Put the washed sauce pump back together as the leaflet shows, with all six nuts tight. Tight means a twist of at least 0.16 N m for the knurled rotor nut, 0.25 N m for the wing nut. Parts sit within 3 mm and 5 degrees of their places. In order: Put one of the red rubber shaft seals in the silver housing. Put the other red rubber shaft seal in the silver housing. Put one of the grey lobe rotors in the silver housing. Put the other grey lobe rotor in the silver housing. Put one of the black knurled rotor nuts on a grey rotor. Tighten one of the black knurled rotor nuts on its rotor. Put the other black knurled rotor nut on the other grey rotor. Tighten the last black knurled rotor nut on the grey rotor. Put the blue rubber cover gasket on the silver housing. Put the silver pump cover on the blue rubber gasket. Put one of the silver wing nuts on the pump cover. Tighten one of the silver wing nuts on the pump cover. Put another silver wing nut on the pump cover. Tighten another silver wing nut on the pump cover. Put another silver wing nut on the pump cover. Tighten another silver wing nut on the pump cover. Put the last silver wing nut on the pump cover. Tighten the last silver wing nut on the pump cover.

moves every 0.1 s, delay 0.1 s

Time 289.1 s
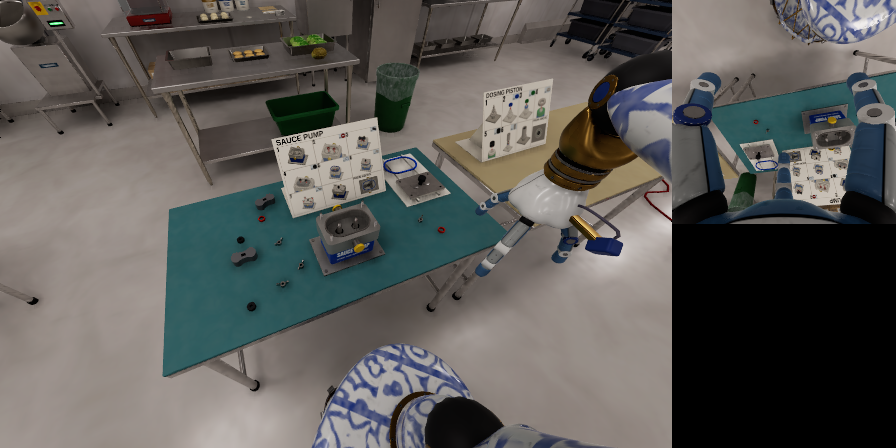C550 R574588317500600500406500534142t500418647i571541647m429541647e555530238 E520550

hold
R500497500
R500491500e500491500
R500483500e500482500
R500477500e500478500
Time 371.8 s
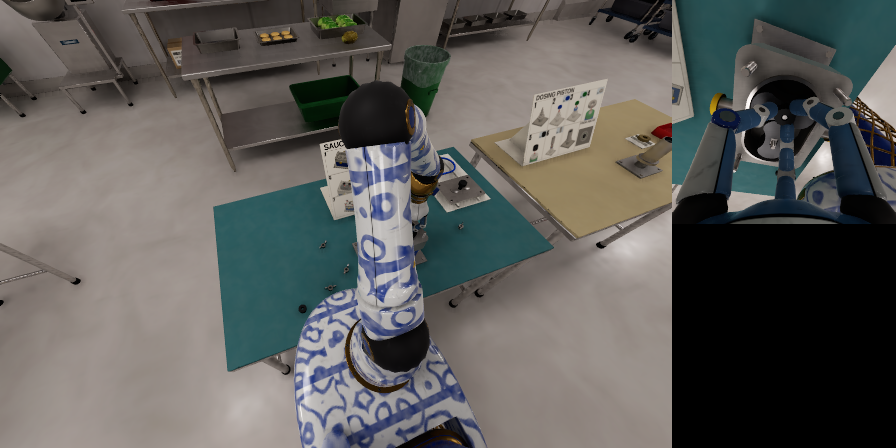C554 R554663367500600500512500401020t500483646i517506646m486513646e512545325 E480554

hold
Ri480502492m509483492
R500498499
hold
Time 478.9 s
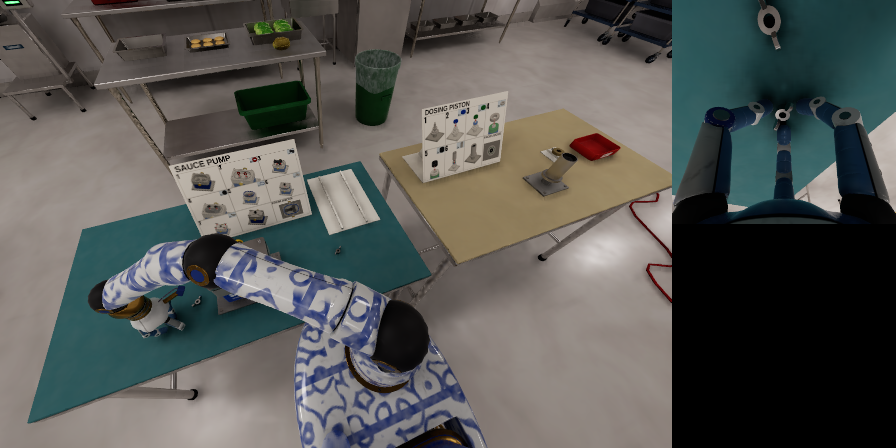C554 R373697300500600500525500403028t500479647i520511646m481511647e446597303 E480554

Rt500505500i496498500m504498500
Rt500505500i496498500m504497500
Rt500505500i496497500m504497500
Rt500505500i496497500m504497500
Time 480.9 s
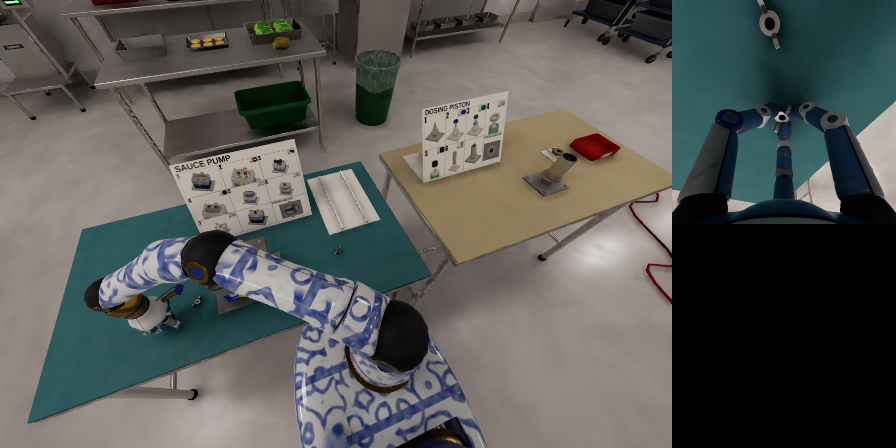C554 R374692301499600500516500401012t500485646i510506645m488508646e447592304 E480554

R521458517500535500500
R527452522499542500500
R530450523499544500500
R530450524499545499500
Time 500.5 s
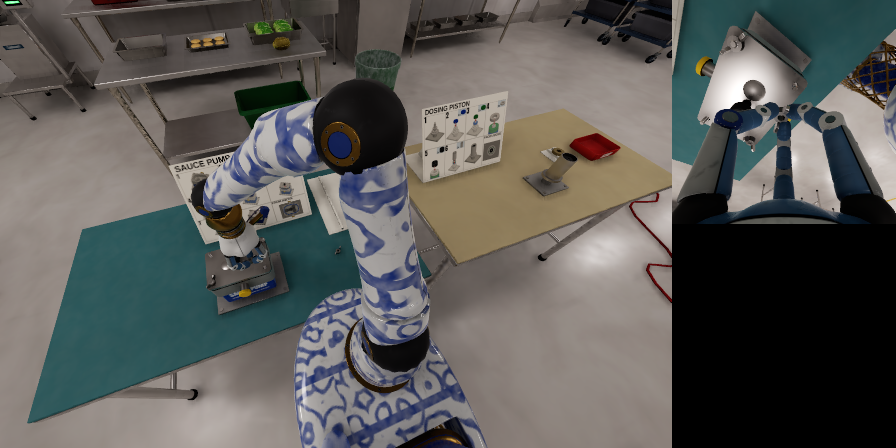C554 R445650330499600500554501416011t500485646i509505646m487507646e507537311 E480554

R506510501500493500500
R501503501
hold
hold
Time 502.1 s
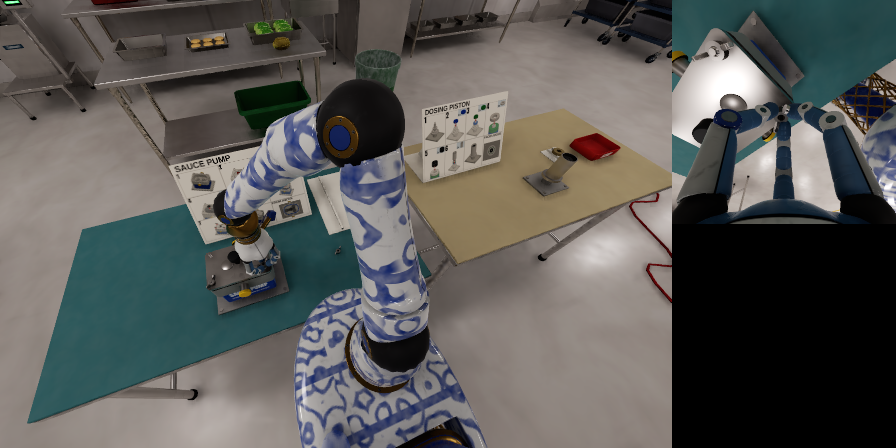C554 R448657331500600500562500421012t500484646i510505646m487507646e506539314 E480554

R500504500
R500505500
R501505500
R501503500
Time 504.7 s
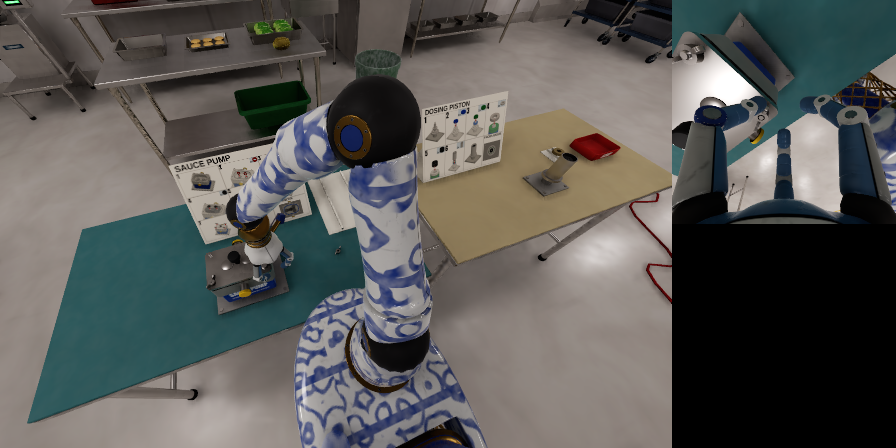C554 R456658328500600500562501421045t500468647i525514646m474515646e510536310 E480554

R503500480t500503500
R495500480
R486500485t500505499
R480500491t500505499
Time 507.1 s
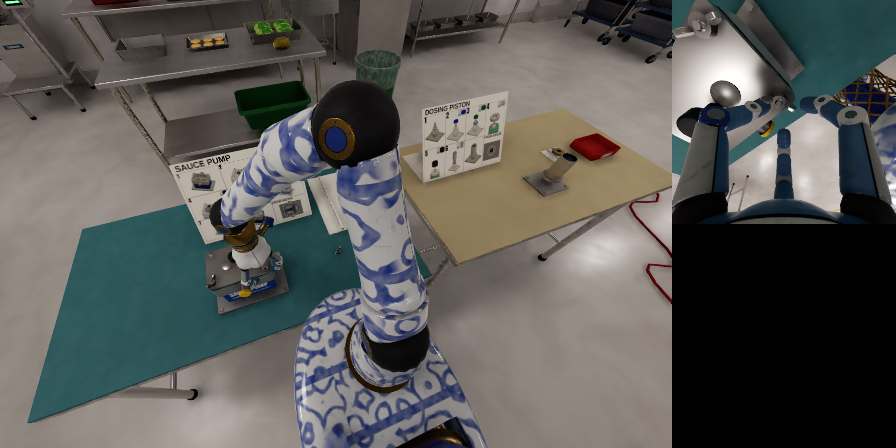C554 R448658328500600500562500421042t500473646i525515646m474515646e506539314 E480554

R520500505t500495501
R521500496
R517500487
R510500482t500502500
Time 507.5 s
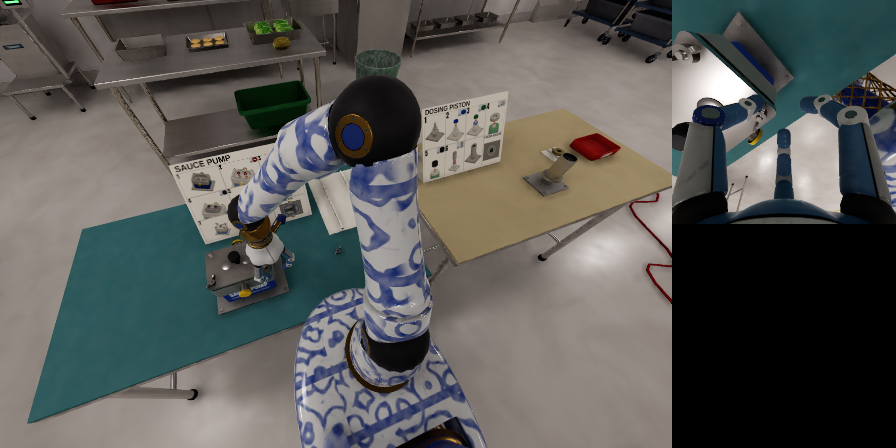C554 R456658327500600500562500421047t500465647i525515646m474515646e510537311 E480554

R500500480t500504499
R491500481t500506499
R483500486t500507499
R478500494t500505499
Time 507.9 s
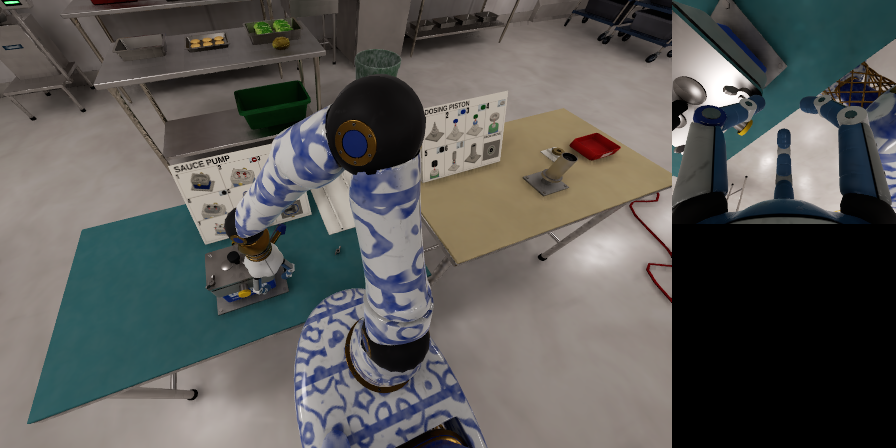C554 R453658320500600501561500421043t500470647i525515646m474515646e507536308 E480554

R479501505
R483501514
R492500519t500497501
R501500521t500495501
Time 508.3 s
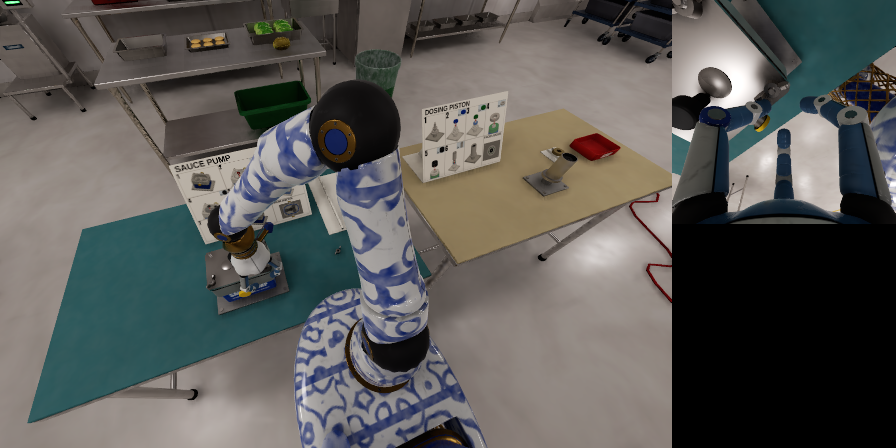C554 R447659325500600500562500421040t500475645i525515646m474515646e504539314 E480554

R510500518t500494501
R516500513t500494501
R517500504t500496501
R514500497t500498501
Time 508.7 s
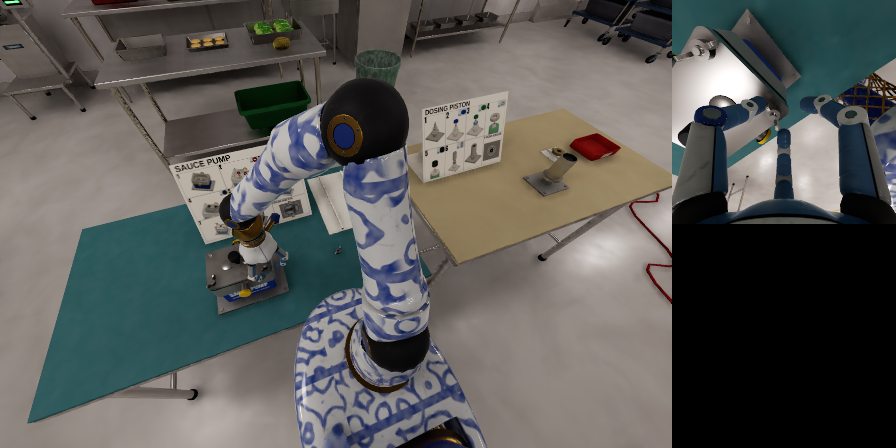C554 R452659330500600500562500421045t500468647i525515646m474515646e508539314 E480554

R507500497t500500501
Rt500502500
Rt500504499
Rt500504499
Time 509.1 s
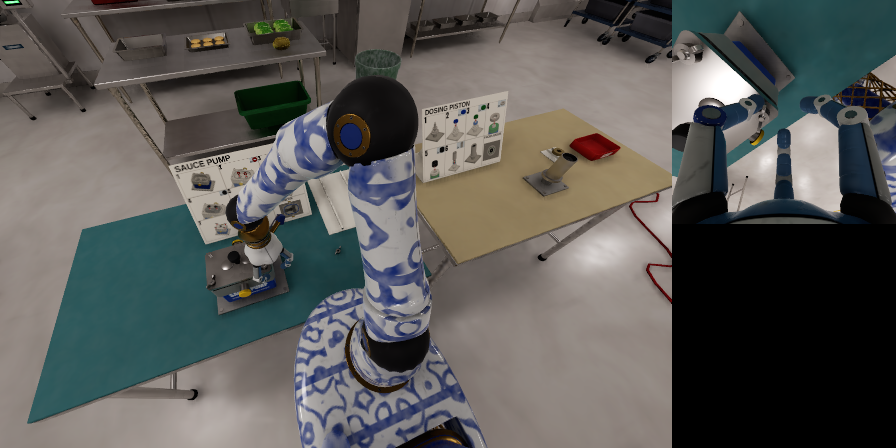C554 R454659329500600500562500421046t500466648i525515646m474515646e509538313 E480554

R501500499t500505499
R503500496
R505499493t500505499
R505499492t500505499
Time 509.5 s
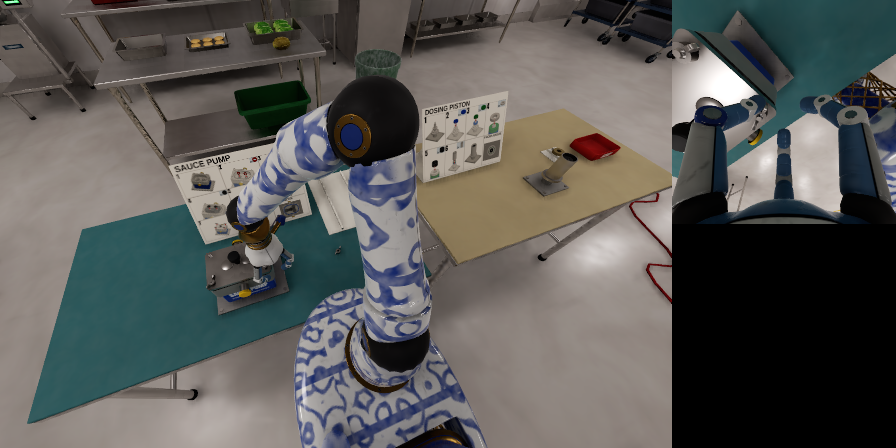C554 R455659328500600500562500421045t500468647i525515646m474515646e509537312 E480554

R504499492t500506498
R503499491
R502500490500501500500t500508498
R499500488500508500500
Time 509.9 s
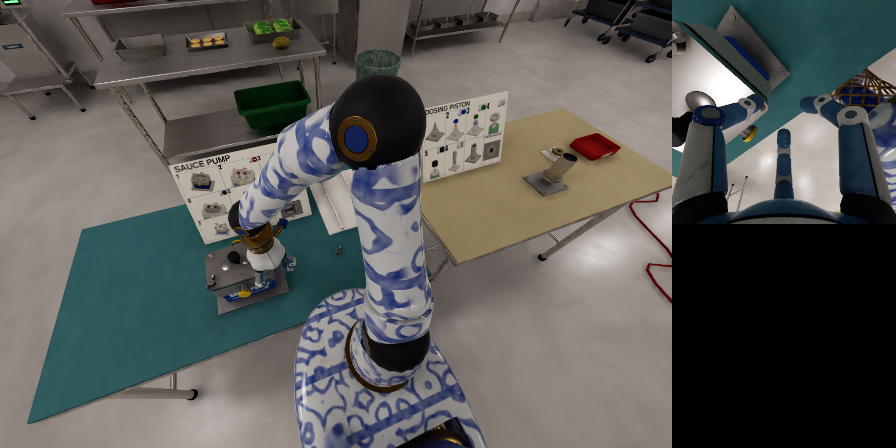C554 R456659325500600501561501421048t500464648i525515646m474515646e510536309 E480554

R496499486499514500500t500512497
R497500489499509500500t500515496
R498500492t500517496
Rt500519495
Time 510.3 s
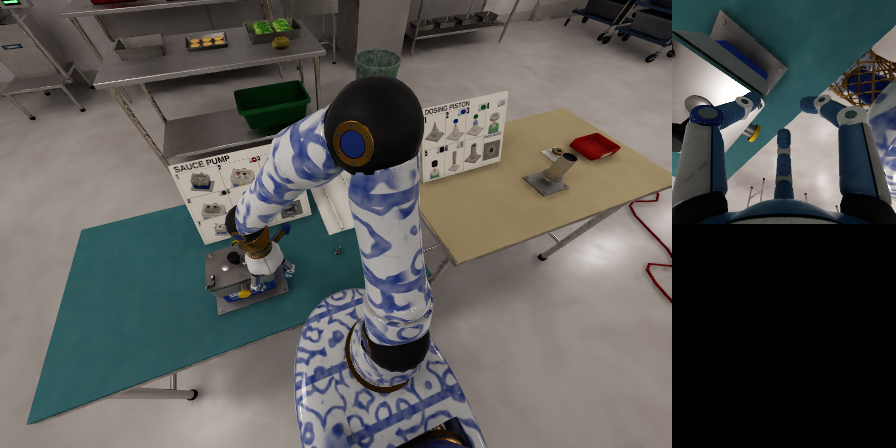C554 R455658323500600501549501413049t500461648i525515646m474515646e508536307 E480554

R498500494499499500500t500521494
Rt500522494
R498500493500501500500t500524493
R493500488500513500500t500524492
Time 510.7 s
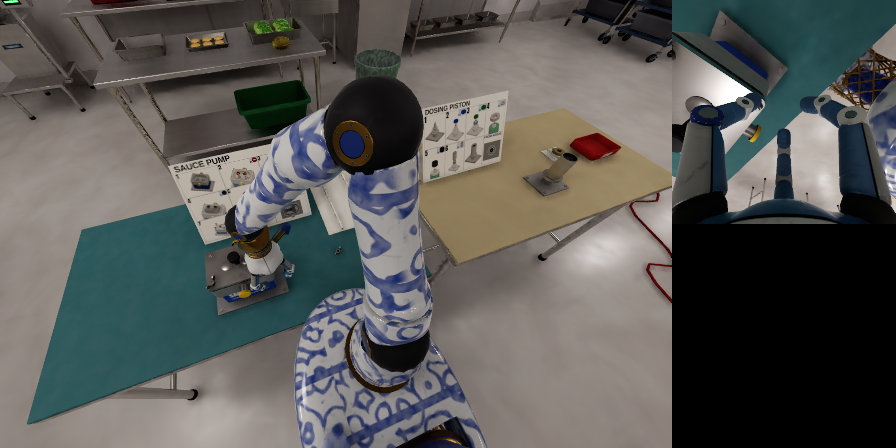C554 R455659323500600501547501412048t500463648i525515646m474515646e508536307 E480554

R489500484499524500500t500525492
R487500485499524501500t500526491
R487500485499519501500t500528490
R490500487499510501500t500529490
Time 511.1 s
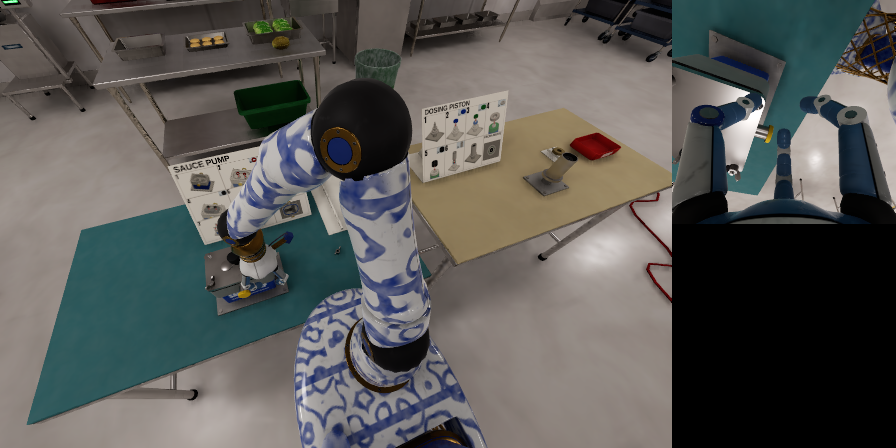C554 R451659320500600501512501401049t500462648i525515646m474515646e504536305 E480554

R493500489t500531489
Rt500533488
Rt500534487
R495500491t500519494i498499500m501499500
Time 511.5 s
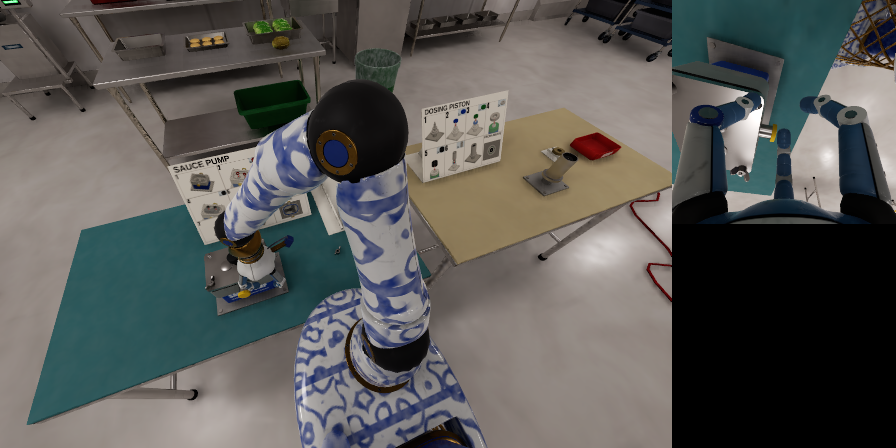C554 R451659320500600501508501400049t500462648i525515646m474515646e504536305 E480554

R500500500t500508497i496498500m503498500
R505499508t500505498
R505494507500498500500t500503499i500500501m501500500
R503488504t500505499i497498499m503498499
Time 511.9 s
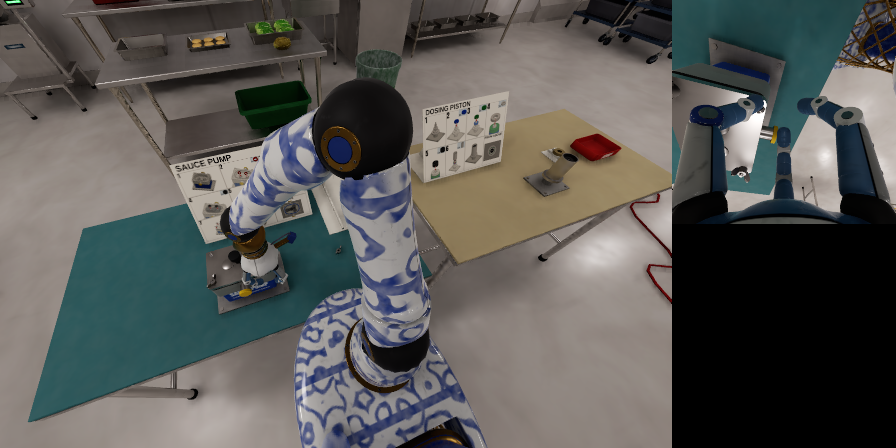C554 R453658323500600500510500401042t500466646i523513646m477513646e506535306 E480554

R502483503500503500500t500510497i489494495m511494496
R506482506500508500500t500501500i499500500m501500501
R519487517500522500500t500502502m498501502
R531496529500537500500t500501502
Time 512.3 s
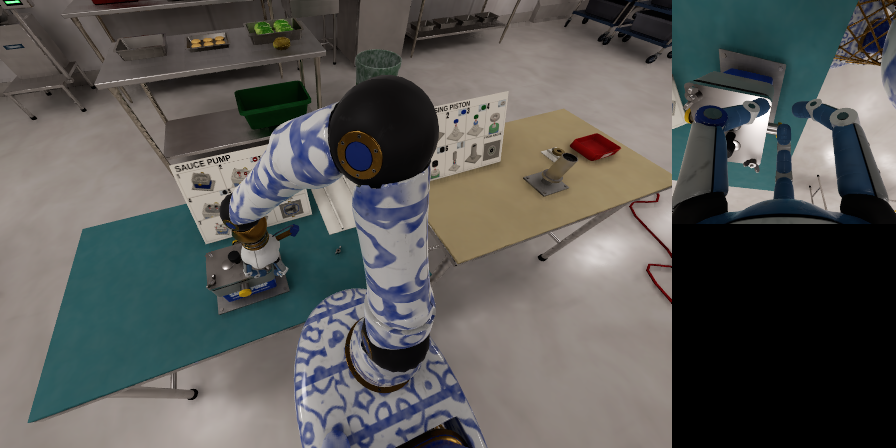C554 R457651327500600501493501400034t500471646i519511646m480512646e511532301 E480554

R537509534500545500500t500504501
R539522535500547500500t500504498i496497498m505497498
R538532533500548500500t500502500i501500500m500501500
R536536532500549500500m499501500
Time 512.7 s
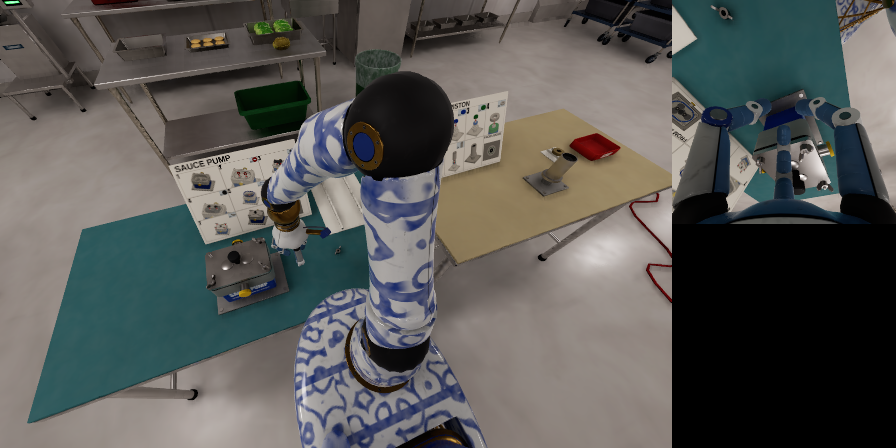C554 R474659342499600500429499430030t500475646i519511645m481511646e513534307 E480554

R535538532501548499500
R535539532501548499500
R535539531501549500500
R535537530501547499500
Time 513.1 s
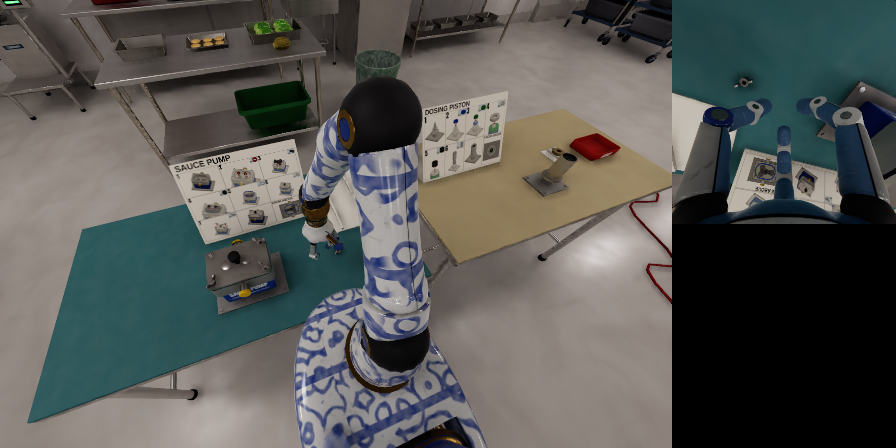C554 R489677356500600499400500497034t500475647i522512646m478513646e511543323 E480554

R529531526501539499500e492522527
R521523519502529499500
R512513510502516499500
hold
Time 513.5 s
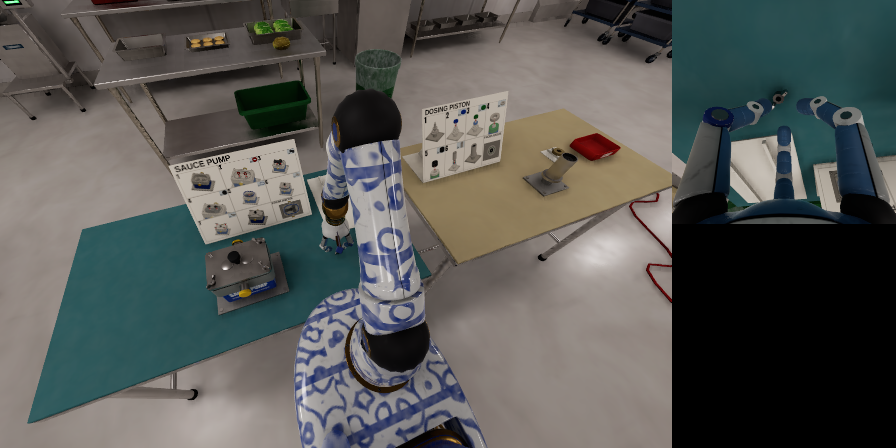C554 R499687365501600500409501541034t500475647i522512646m478513646e510551332 E480554

R500500500
hold
hold
hold
R501505500500503501500
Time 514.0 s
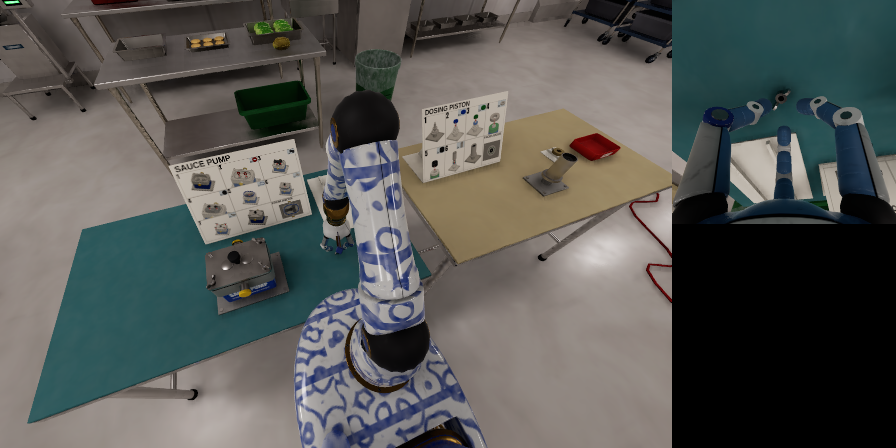C554 R499687365501600501409501541034t500475647i522512646m478513646e509551332 E480554

R502511500500506501500
R502517500499507500500
R502521499499507500500
R501518500500505501500
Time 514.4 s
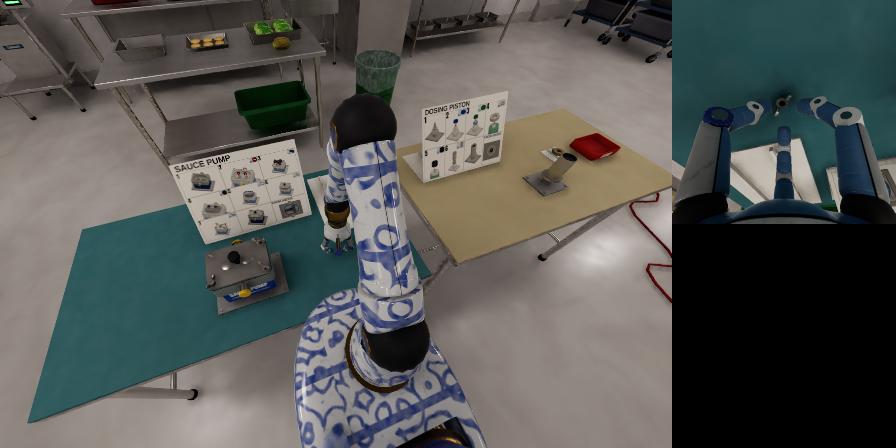C554 R500693365500600500413500549034t500475647i522512646m478513646e508556337 E480554

R500512500
R500506499
hold
R500501500
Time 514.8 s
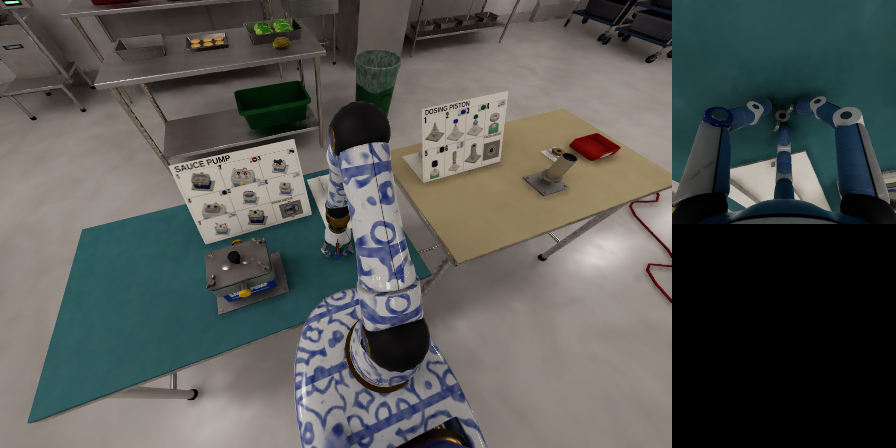C554 R500697365500600500415500552034t500476647i522512646m478513646e508558339 E480554

Rt500499500
Rt500503500i498499500m502499500
Rt500505500i496498500m504498500
hold
Rt500505500i496498500m504498500
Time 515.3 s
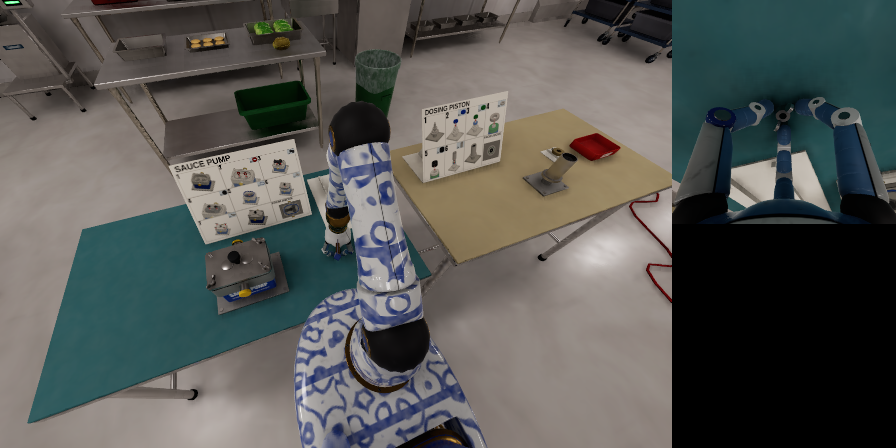C554 R500697365500600500415500552027t500480647i519511646m481511646e508558339 E480554

Rt500505500i496498500m504498500
Rt500505500i496498500m504498500
Rt500505500i496498500m504497500
Rt500505500i496498500m504497500
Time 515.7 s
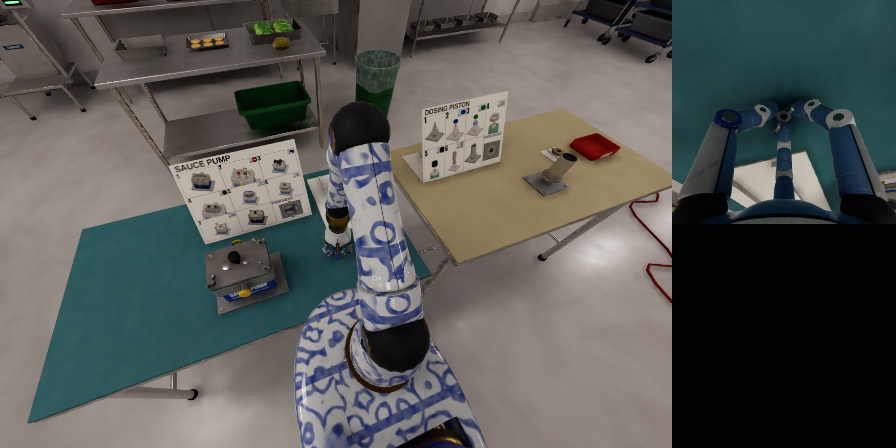C554 R500697365500600500415500552018t500484647i515509647m485509647e508558339 E480554

Rt500499500i500499500m504497500
Rt500503498i497498498m503498498
Rt500506497i493495496m506496496
Rt500510495i490493494m509495494
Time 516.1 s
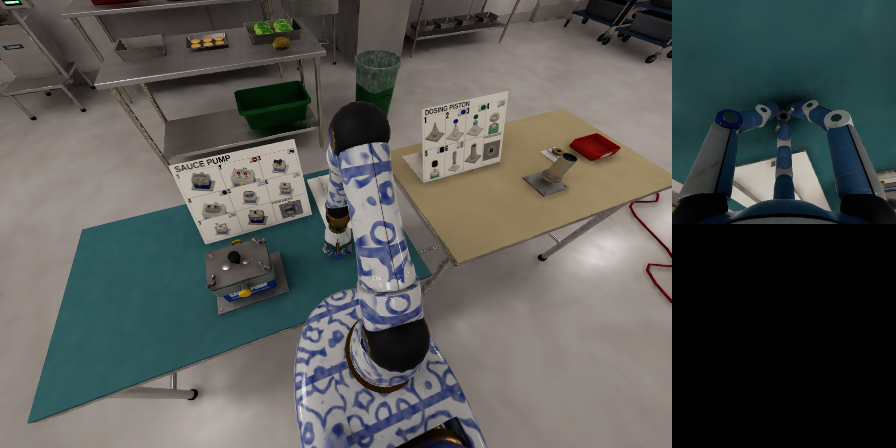C554 R500697365500600500415500552014t500485646i513508646m488508646e508558339 E480554

Rt500510496m508494495
Rt500509496
hold
hold
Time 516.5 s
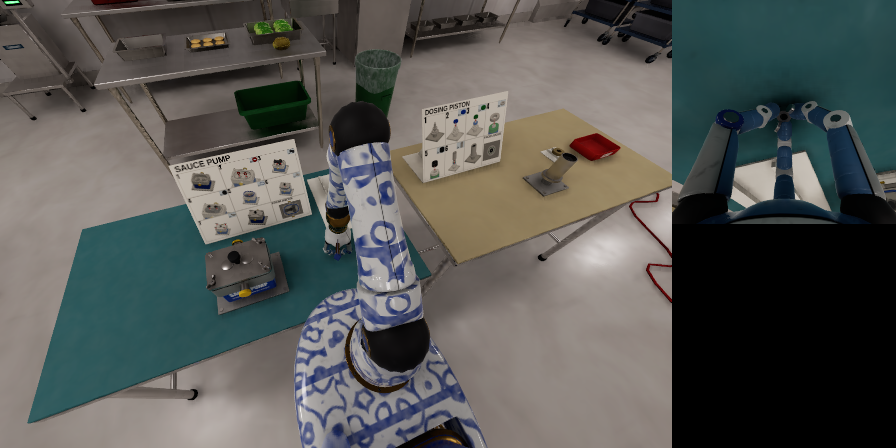C554 R500698365500600500415500552012t500486646i512508645m489507645e508558339 E480554

R499493500
R497485499
R486475496500499500500t500509496i493493496m506494497
R472466493
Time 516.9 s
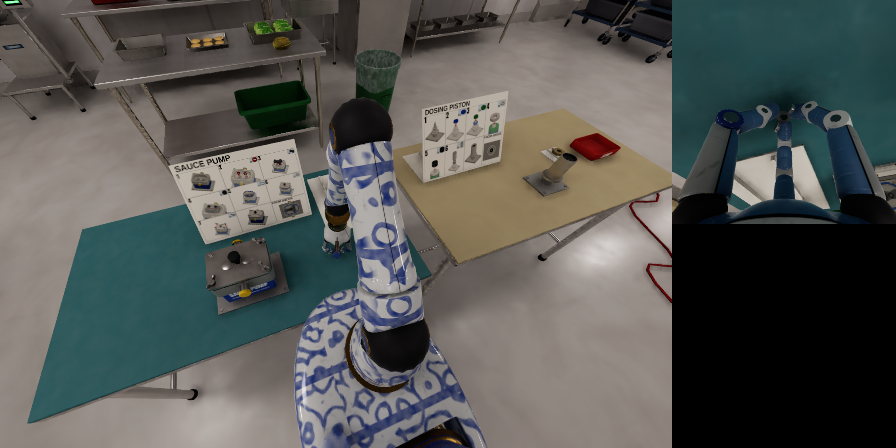C554 R497691364499600500414500551012t500486646i512508645m488507645e507553334 E480554

R462461490500498500500
R456458489500497500500
R454457488
R453457488499498500500
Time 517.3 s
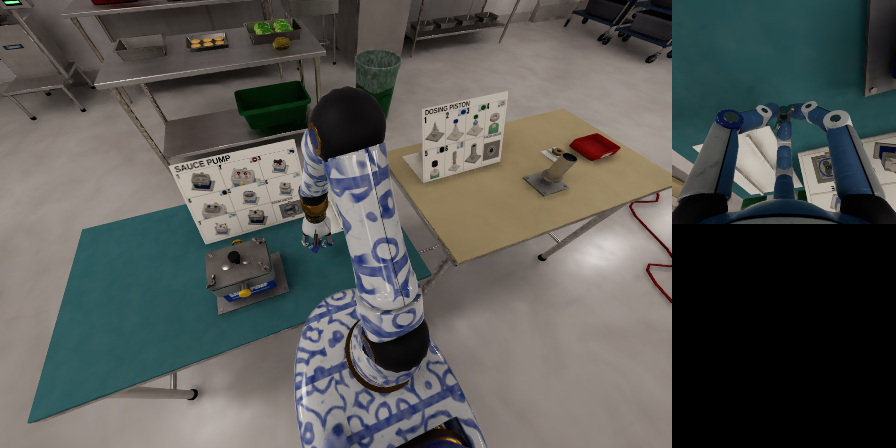C554 R479673359500600500413499549012t500485646i512508645m488507646e501543319 E480554

R453458489499497500500i494492496m506494496
R452458489500497500500
R450461488500498500500
R448465487499498501500
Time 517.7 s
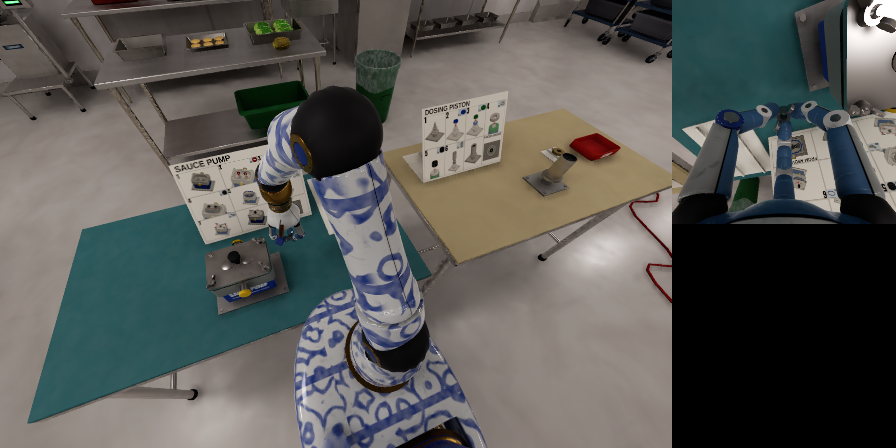C554 R457654354500600500411500545012t500485646i512507646m489507645e498538308 E480554

R444474487499497501500
R441482486500497500500
R438489485500498500500
R438495484500498501500
